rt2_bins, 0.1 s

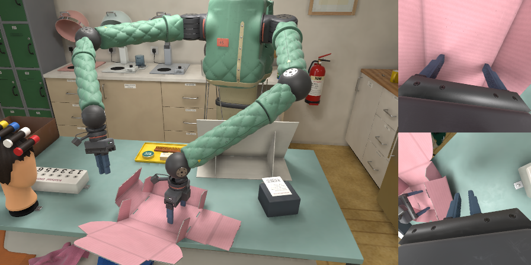R 895 -324 1017, 26 23 -94, -11 -96 -26, 19. L 898 -33 895, -1 -7 -100, -99 11 0, 90. Base. Camera 1653 296 1638, -85 -27 -45, -30 95 0

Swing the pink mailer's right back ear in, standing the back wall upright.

0 140 140 132 118 131 127 231 128 128 128 128 128 128 47 128 128 128
